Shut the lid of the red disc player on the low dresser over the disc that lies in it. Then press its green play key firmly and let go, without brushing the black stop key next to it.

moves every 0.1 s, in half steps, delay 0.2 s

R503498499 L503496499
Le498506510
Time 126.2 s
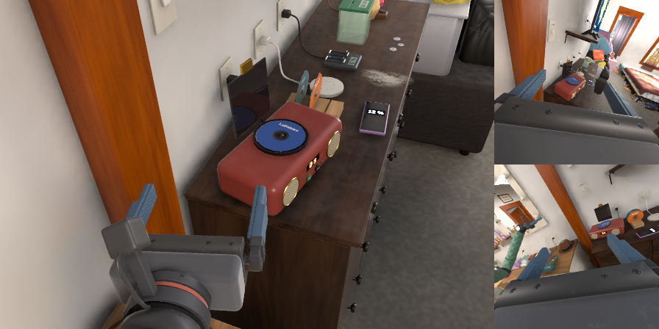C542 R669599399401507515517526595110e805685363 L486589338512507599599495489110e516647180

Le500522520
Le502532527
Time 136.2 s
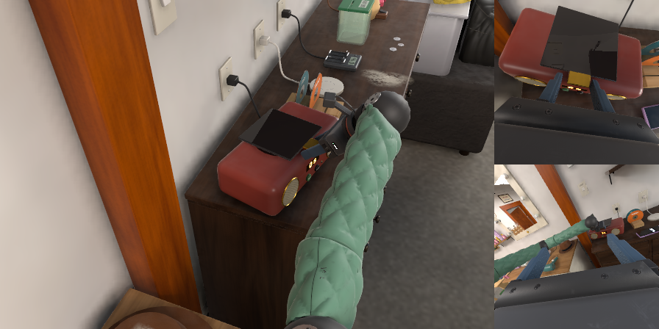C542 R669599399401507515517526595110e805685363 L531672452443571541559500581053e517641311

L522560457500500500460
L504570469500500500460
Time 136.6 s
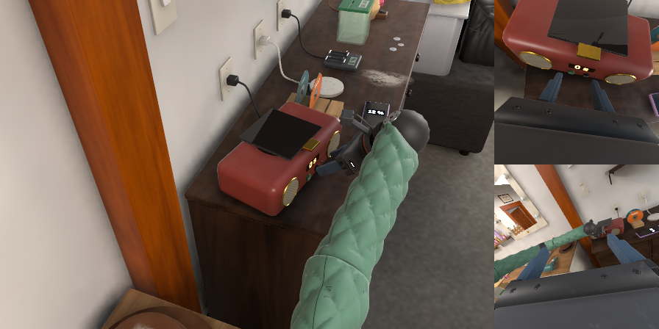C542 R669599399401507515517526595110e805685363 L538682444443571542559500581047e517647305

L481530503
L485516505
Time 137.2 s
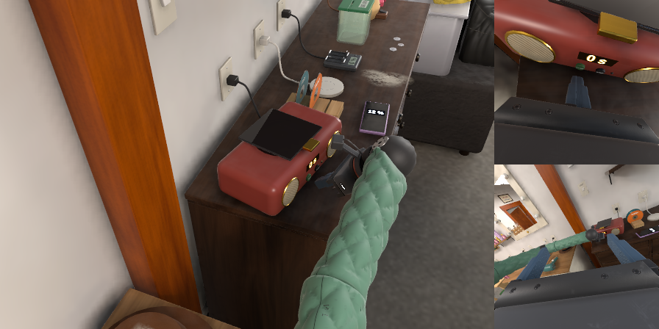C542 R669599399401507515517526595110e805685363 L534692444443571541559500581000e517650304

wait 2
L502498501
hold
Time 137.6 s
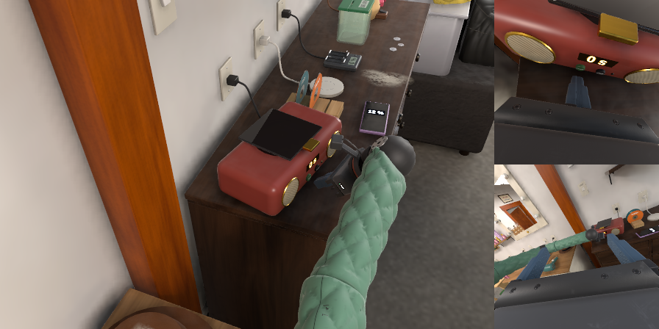C542 R669599399401507515517526595110e805685363 L534692444443571541559500581000e517650304

hold
hold
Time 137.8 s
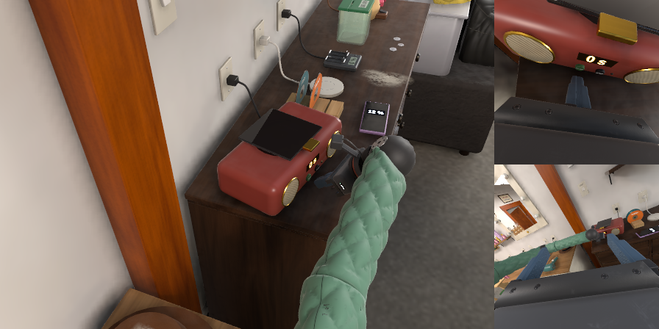C542 R669599399401507515517526595110e805685363 L534692445443571541559500581000e518650305

L492496503
L486498507
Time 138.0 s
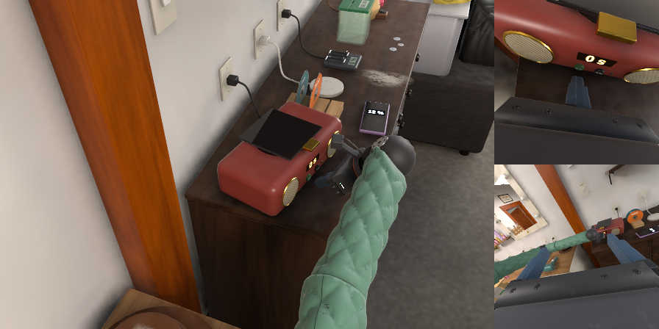C542 R669599399401507515517526595110e805685363 L534692445443571541559500581000e518650305

L485498509
L485500509501500498500
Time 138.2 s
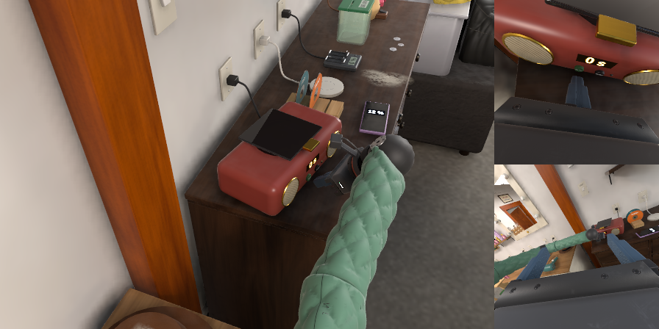C542 R669599399401507515517526595110e805685363 L533692446443571541559500581000e518650305

L486498507
L491498505500498500500
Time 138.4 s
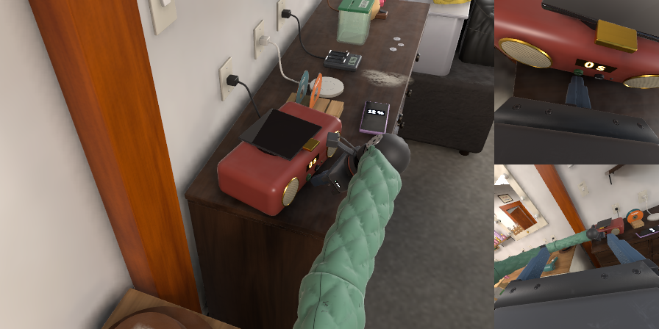C542 R669599399401507515517526595110e805685363 L531693447443571541559500581000e518650306

hold
L496498500
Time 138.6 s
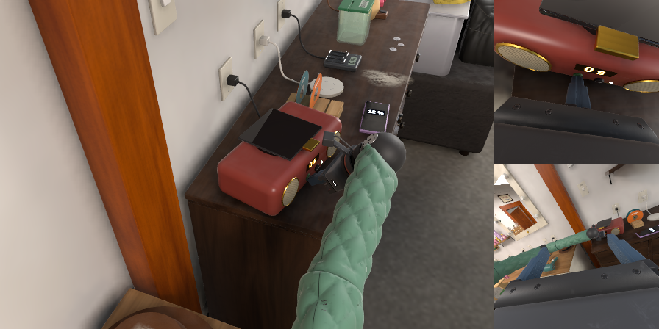C542 R669599399401507515517526595110e805685363 L530693448443571541558500581000e518649306

hold
hold
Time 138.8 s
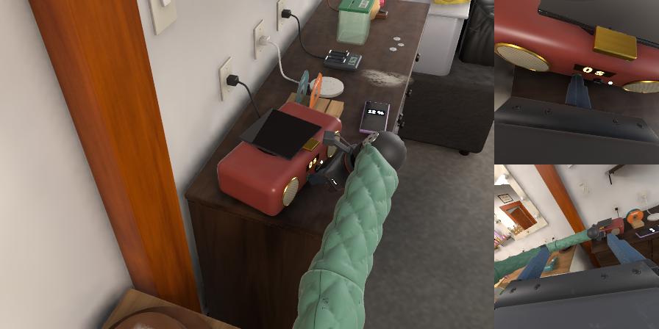C542 R669599399401507515517526595110e805685363 L530693448443571541558500582000e518649306

hold
hold
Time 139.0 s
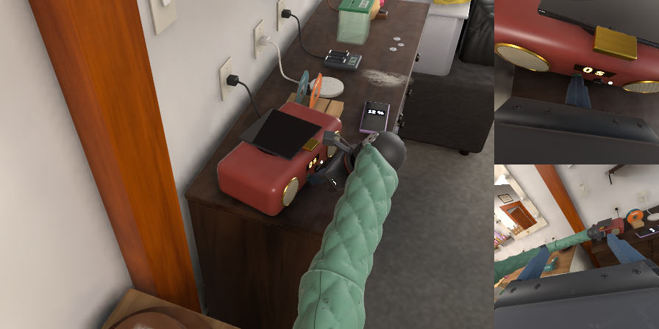C542 R669599399401507515517526595110e805685363 L530693448443571541558500581000e518649306

hold
hold
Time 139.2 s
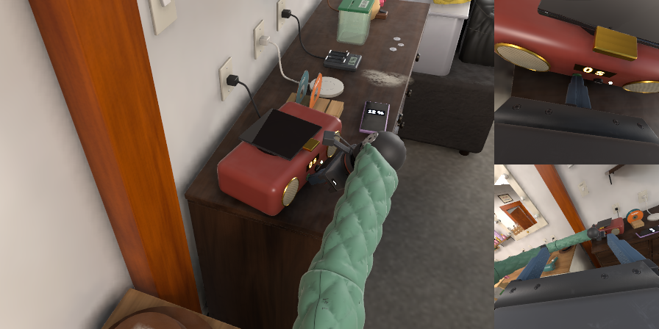C542 R669599399401507515517526595110e805685363 L530693448443571541558500581000e518649306

L513496486
L531490472500500500540
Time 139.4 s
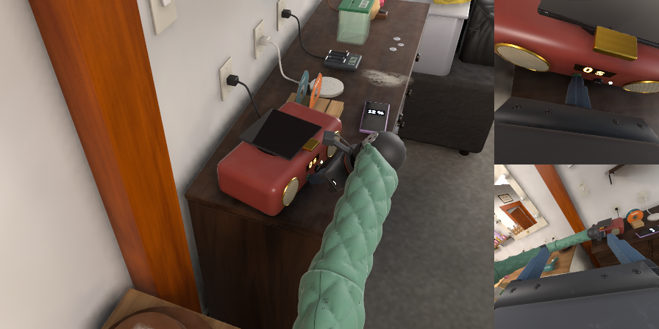C542 R669599399401507515517526595110e805685363 L530693448443571541558500581000e518649306

L546470463497500497540
L551446461496500494540e495486502
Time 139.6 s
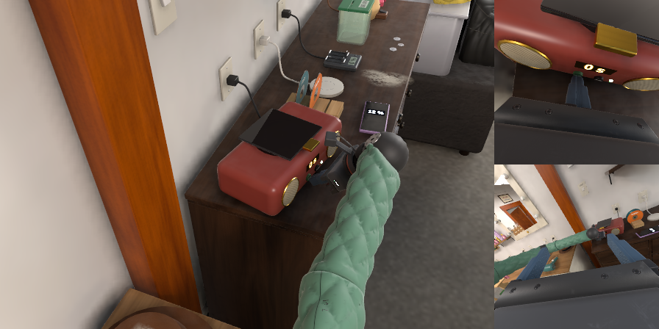C542 R669599399401507515517526595110e805685363 L534692445443571541558500581000e518650305

L551430463495500491540e493478506
L547422466493500491540
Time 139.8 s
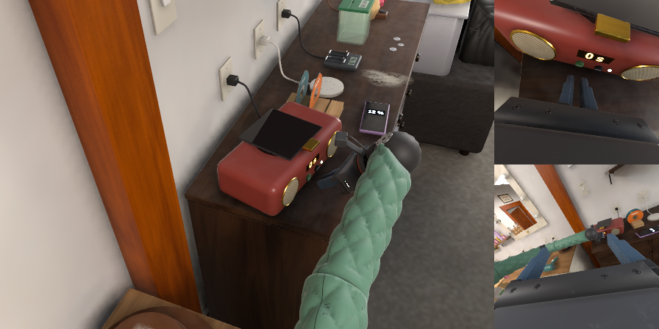C542 R669599399401507515517526595110e805685363 L539687441444573540558500581034e517648304

L538426473493500491540
L532436476494500493537
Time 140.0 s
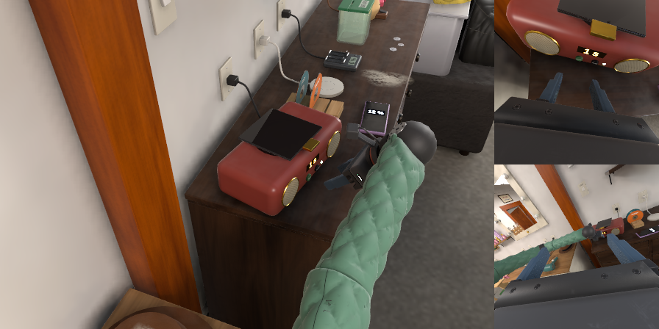C542 R669599399401507515517526595110e805685363 L544679437447576538558500581073e515646304

L521456481495500496500
L514470488497500497500
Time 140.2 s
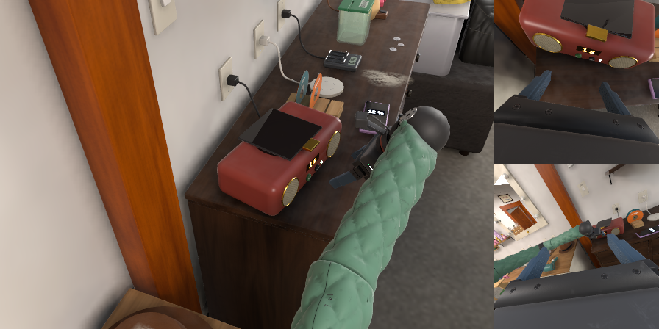C542 R669599399401507515517526595110e805685363 L548672435449578537558500581110e515644305

L507484494
L502492496
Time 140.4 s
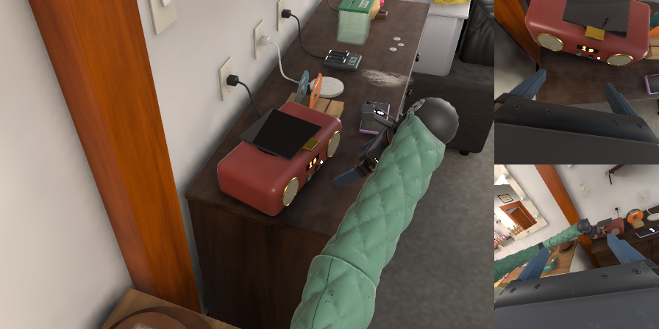C542 R669599399401507515517526595110e805685363 L549669434450579536558500581110e515643305

hold
hold
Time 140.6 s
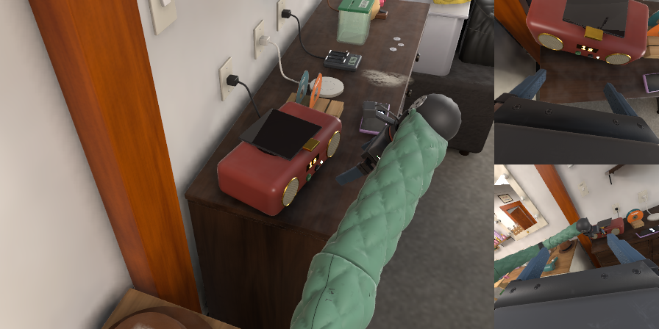C542 R669599399401507515517526595110e805685363 L550668434450579536558500581110e515643306

hold
hold
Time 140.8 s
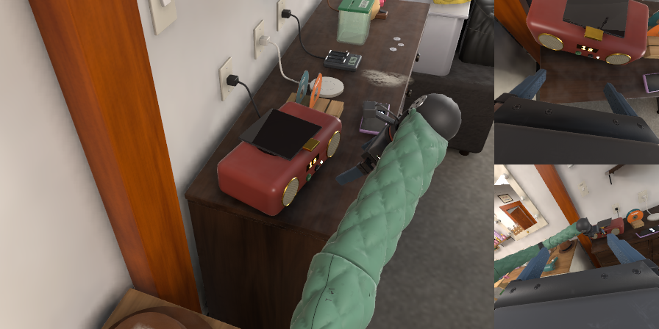C542 R669599399401507515517526595110e805685363 L550668434450579536558500581110e515643306

hold
hold
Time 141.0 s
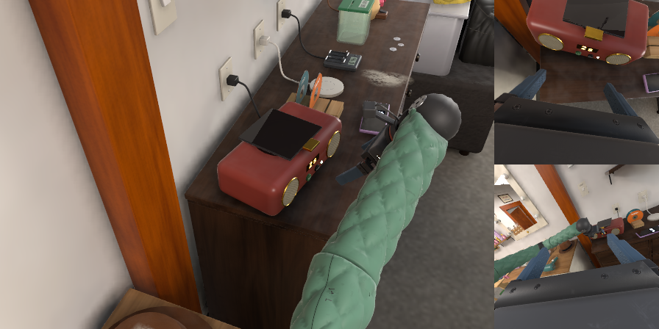C542 R669599399401507515517526595110e805685363 L550668434450579536558500581110e515643306

hold
hold
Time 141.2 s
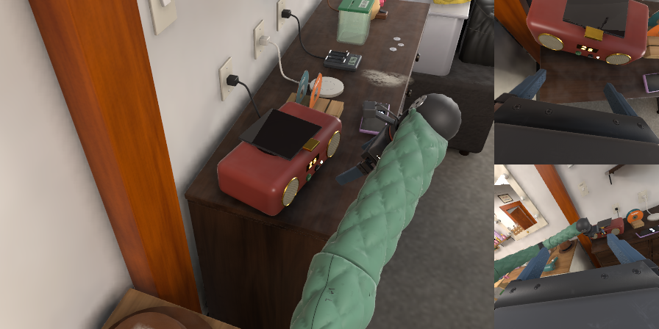C542 R669599399401507515517526595110e805685363 L550668434450579536558500581110e515643306

hold
hold
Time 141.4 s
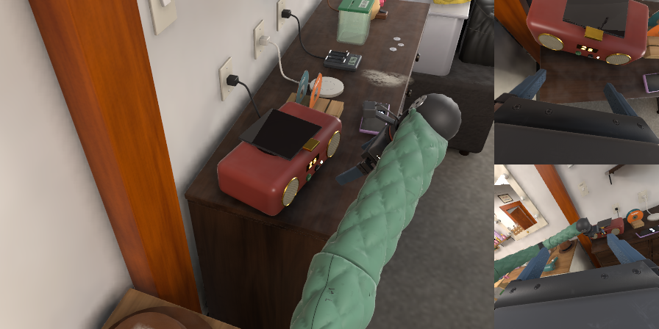C542 R669599399401507515517526595110e805685363 L550668434450579536558500581110e515643306

hold
hold
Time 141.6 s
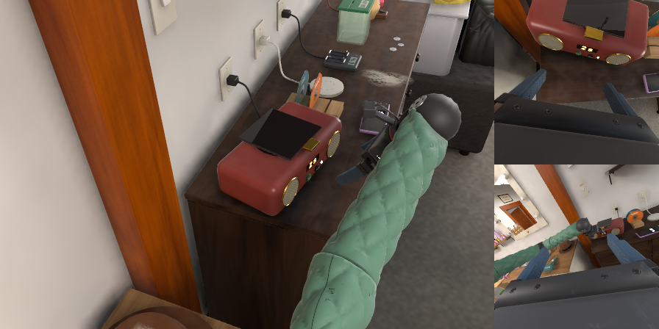C542 R669599399401507515517526595110e805685363 L550668434450579536558500581110e515643306

hold
hold
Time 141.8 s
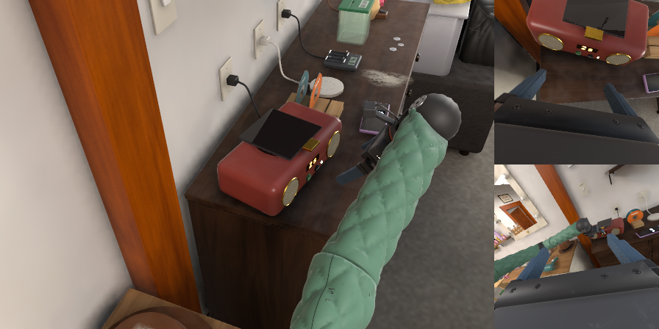C542 R669599399401507515517526595110e805685363 L550668434450579536558500581110e515643306

hold
hold
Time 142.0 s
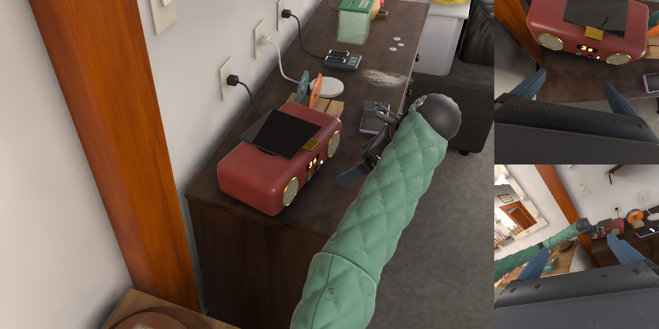C542 R669599399401507515517526595110e805685363 L550668434450579536558500581110e515643306

hold
hold
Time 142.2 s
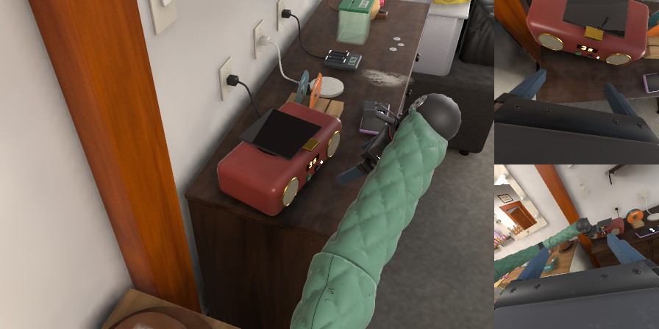C542 R669599399401507515517526595110e805685363 L550668434450579536558500581110e515643306

done
